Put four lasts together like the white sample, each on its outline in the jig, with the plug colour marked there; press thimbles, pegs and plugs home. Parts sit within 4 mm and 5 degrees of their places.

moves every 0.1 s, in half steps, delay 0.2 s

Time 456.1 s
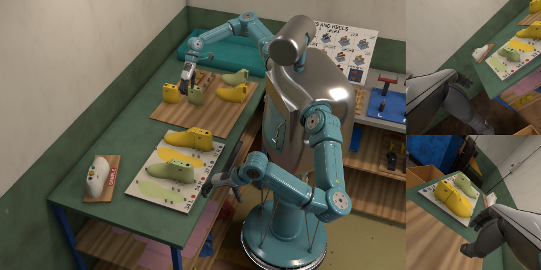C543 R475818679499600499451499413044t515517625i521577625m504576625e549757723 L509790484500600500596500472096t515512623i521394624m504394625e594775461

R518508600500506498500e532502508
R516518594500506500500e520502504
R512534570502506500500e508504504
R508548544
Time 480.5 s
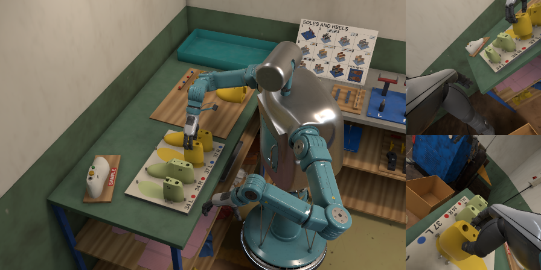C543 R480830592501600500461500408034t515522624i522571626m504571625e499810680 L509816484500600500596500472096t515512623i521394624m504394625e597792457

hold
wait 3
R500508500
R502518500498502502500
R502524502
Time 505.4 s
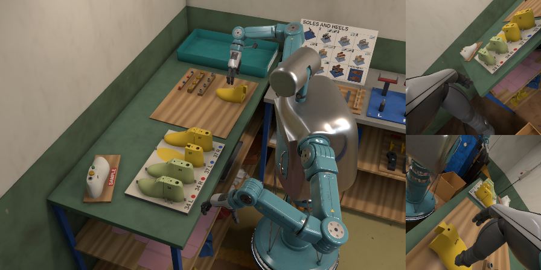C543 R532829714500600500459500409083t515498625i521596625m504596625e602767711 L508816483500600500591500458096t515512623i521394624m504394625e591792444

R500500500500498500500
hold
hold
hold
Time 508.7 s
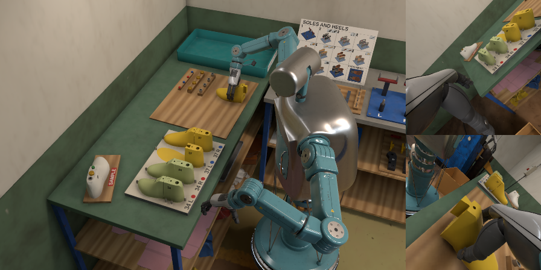C543 R532855714500600500460500409066t515507625i521586625m504588625e595773713 L508816483500600500591500458096t515512623i521394624m504394625e591792444

R500420500
R500398500
R494390496
R484394492
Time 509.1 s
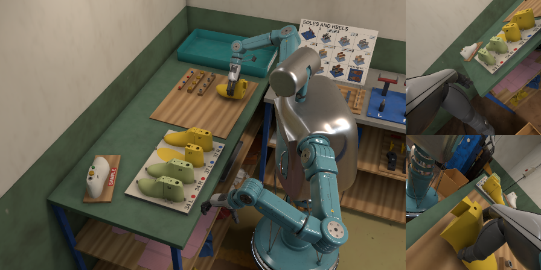C543 R532845714500600500460500409066t515507625i521586625m504588625e598770712 L508816483500600500591500458096t515512623i521394624m504394625e591792444

R456420478
R426450462
R406476452
R398492450
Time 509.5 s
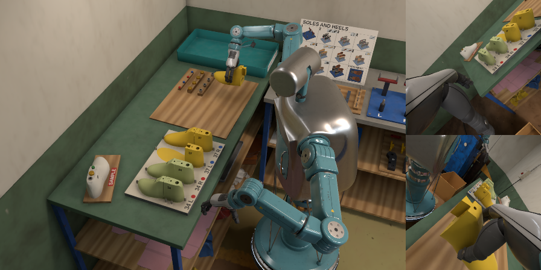C543 R528824712500600500460500409066t515507625i521586625m504588625e599767711 L508816483500600500591500458096t515512623i521394624m504394625e591792444

R398498446500500502500
R400500444
R402498440
R406498436
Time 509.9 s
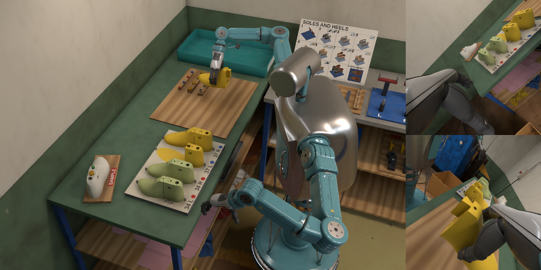C543 R510821703501600500460500408066t515507625i521586625m504588625e583774714 L508816483500600500591500458096t515512623i521394624m504394625e591792444

R410498430500498502500
R416498424
R422498416
R428498412
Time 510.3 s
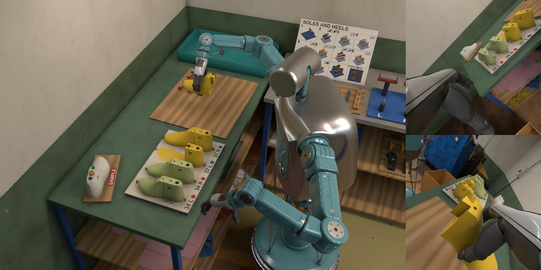C543 R487822688500600500460500408066t515507625i521586625m504588625e563784712 L508816483500600500591500458096t515512623i521394624m504394625e591792444

R434498406e430512462
R440498402e434510458
R450496398502498502500e438510456
R458498396
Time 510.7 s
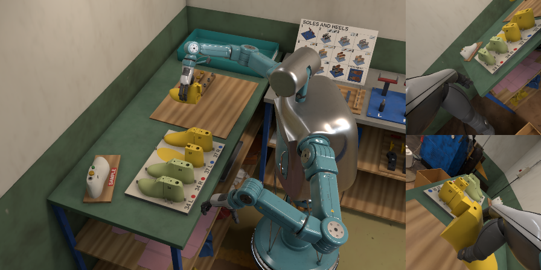C543 R471822669500600500461500408066t515507625i521586625m504588625e545790704 L508816483500600500591500458096t515512623i521394624m504394625e591792444

R465498392500500502500
R471498390
R479498388
R485498388
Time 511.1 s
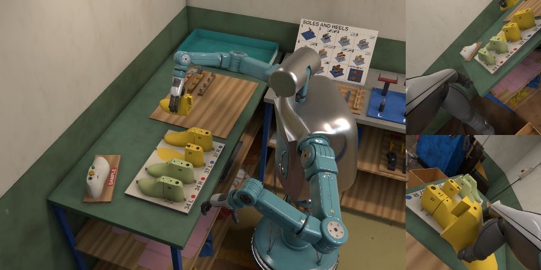C543 R462822647500600501461501408066t515507625i521586625m504588625e532792693 L508816483500600500591500458096t515512623i521394624m504394625e591792444

R489498386500498502500e460498448
R491500386
R495510392
R498528402
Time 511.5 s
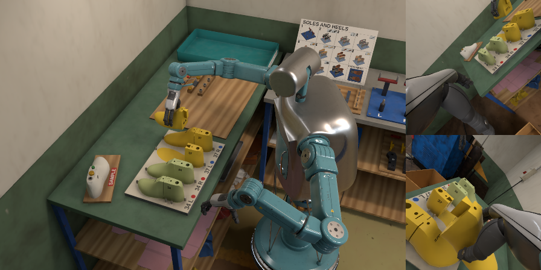C543 R458822623499600501461501408066t515507625i521586625m504588625e522793682 L508816483500600500591500458096t515512623i521394624m504394625e591792444

R502552430
R508570460
R510564482
R510546494
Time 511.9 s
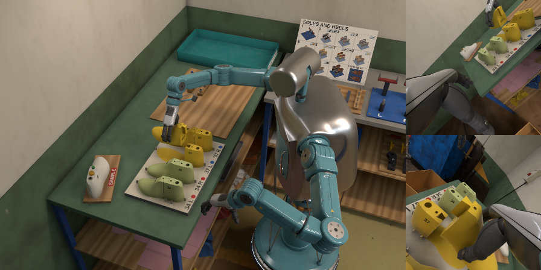C543 R457828603499600501462501408066t515507625i521586625m504588625e516796671 L508816483500600500591500458096t515512623i521394624m504394625e591792444

R506524498
hold
hold
hold
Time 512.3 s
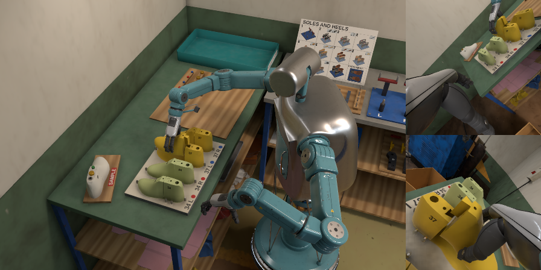C543 R459838600499600501462500408066t515507625i521586625m504588625e518801671 L508816483500600500591500458096t515512623i521394624m504394625e591792444

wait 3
R504502498
R508506496
R508510498
R504510500
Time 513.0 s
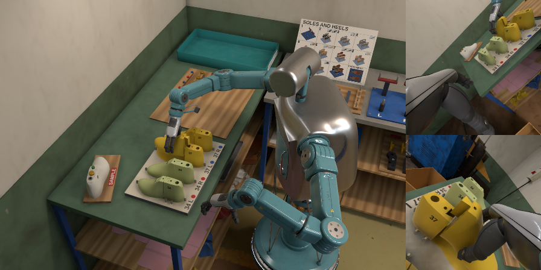C543 R459839600499600501462500408066t515507625i521586625m504588625e518802671 L508816483500600500591500458096t515512623i521394624m504394625e591792444

R500510500
R500510500
R502512500
R502510500
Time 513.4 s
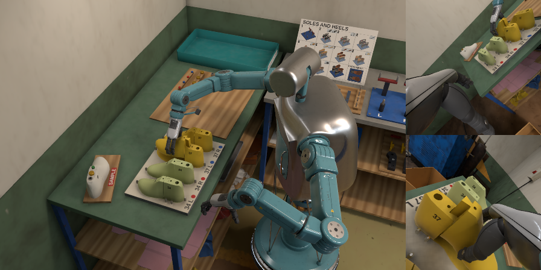C543 R460841600499600501462500408066t515507625i521586625m504588625e519803671 L508816483500600500591500458096t515512623i521394624m504394625e591792444

R500504500
hold
hold
R500512500e502500502
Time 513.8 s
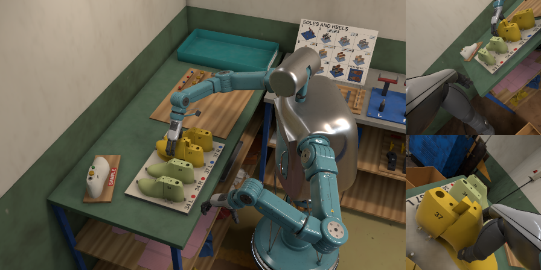C543 R460844600499600501462500408066t515507625i521586625m504588625e519804671 L508816483500600500591500458096t515512623i521394624m504394625e591792444

R500528500500502502500e504506502
R500532500e504512500
R500530498e504512498
R500524498
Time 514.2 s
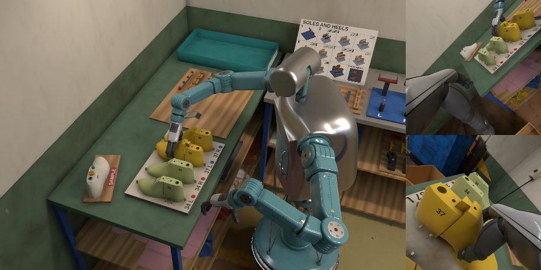C543 R460847600498600501461500408066t515507625i521586625m504588625e519804671 L508816483500600500591500458096t515512623i521394624m504394625e591792444

R500516500
hold
hold
R500504500t502531495i499479498m501488498
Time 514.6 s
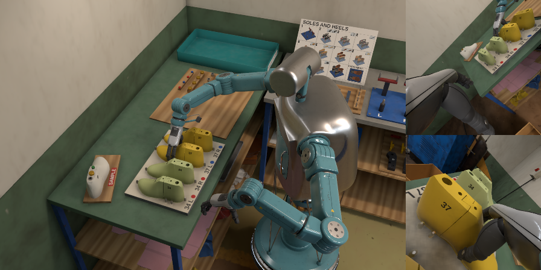C543 R460852600498600501461500408066t515507625i521586625m504588625e520807671 L508816483500600500591500458096t515512623i521394624m504394625e591792444

Rt501511500i500493500m500496500
Rt500499500i500501500m500501500
Rt500499500i500501500
Rt500499500i500502500m500502500
R500502502t500499500i500502500m500502500
Rt500495500i500506500m500506500
Ri500506500m500506500
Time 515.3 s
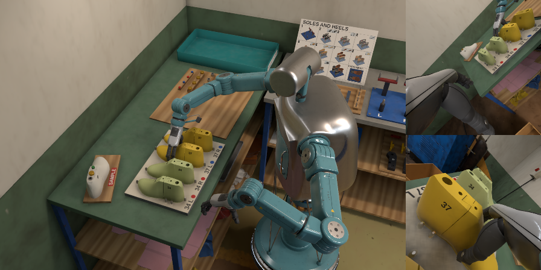C543 R460852599498600501461500408071t515503625i521589625m504590625e520807671 L508816483500600500591500458096t515512623i521394624m504394625e591792444

Ri500504500m500503500
Ri500501500m500499500
Rt500501500
Rm500499500
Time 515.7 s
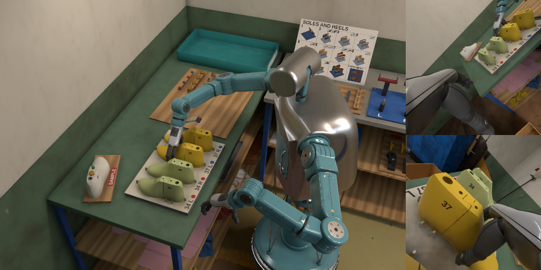C543 R460852600498600501461500408081t515498624i521595625m504595625e520807671 L508816483500600500591500458096t515512623i521394624m504394625e591792444

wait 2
R500484500
R500464500
R500442500
R500426500
R500414500
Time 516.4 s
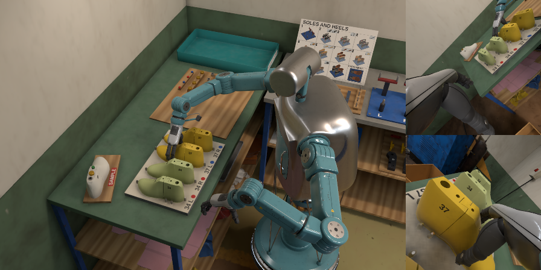C543 R460849600498600501461500408080t515500625i521595625m504594625e520806671 L508816483500600500591500458096t515512623i521394624m504394625e591792444

R500410500500500498500
R500416498
R500428498
R500446500
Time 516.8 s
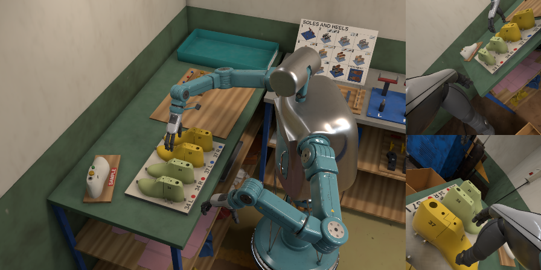C543 R460834600498600501461500408080t515500625i521595625m504594625e517798671 L508816483500600500591500458096t515512623i521394624m504394625e591792444

R500464500e496476500
R500482500
hold
hold
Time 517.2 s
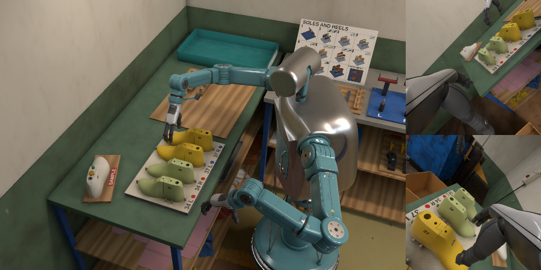C543 R460820600499600501461500408080t515500625i521595625m504594625e516792670 L508816483500600500591500458096t515512623i521394624m504394625e591792444

hold
Rt500498500i500501500m500501500
Rt500495500i501505500m501504500
Rt501491499i502506500m502508500
Rt501491498i502508499m502510500
Ri502506499m501508500
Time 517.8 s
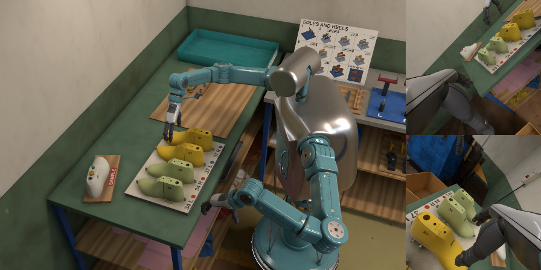C543 R460819600499600501461500408084t515497625i521597625m504596625e516792670 L508816483500600500591500458096t515512623i521394624m504394625e591792444

hold
Rt500498500
hold
hold
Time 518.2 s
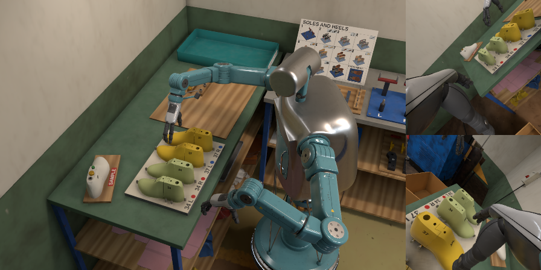C543 R460819600499600501461500408096t515488623i524606624m506606625e516792670 L508816483500600500591500458096t515512623i521394624m504394625e591792444

R504500522500508500500t500508502i500497501m500497500
R510500546500516500500t500512502i500492501m500492500
R516500572498526500500t500511501i500489501m500488500
R522500590498532500500t500511500i500488500m500488500
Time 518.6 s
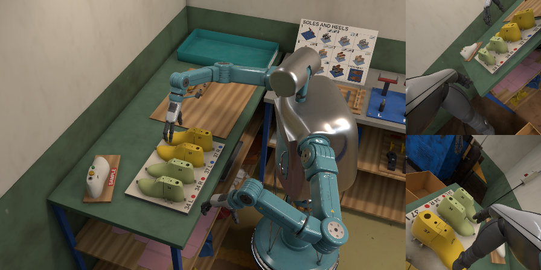C543 R461819603499600501457500410096t515492624i524604625m506605625e516792672 L508816483500600500591500458096t515512623i521394624m504394625e591792444

R524500602500536500500t500510500i500489500m500488500
R524500604500538500500t500511500i500489500m500488500
R522500606500538498500t500512500i500489500m501488500
R524500606500538498500t500510500i500489500m501488500
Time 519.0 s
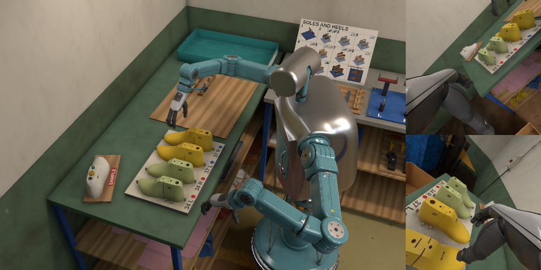C543 R465819622498600501437499422068t515506625i524588626m506589625e526792687 L508816483500600500591500458096t515512623i521394624m504394625e591792444

R524500606500538500500t500509500i500488500m500488500
R524500606500538500500t500509500i500489500m500489500
R524500606500536498500t500508500i500494500m500495500
R524500604500536498500t500504500i500497500m500497500
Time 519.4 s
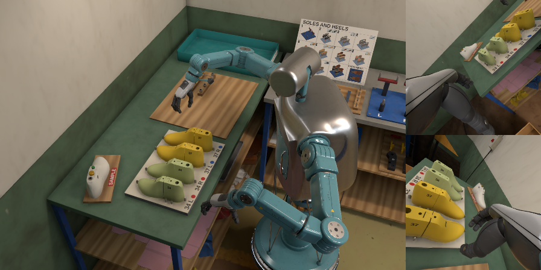C543 R470819645498600500418499443040t515518625i524574626m506574626e542790701 L508816483500600500591500458096t515512623i521394624m504394625e591792444

R524500604500538500500t500501499i500498499m500498499
R524500606500538500500t500501500i500499500m500499500
R522500606500538500500
R522500606500538498500
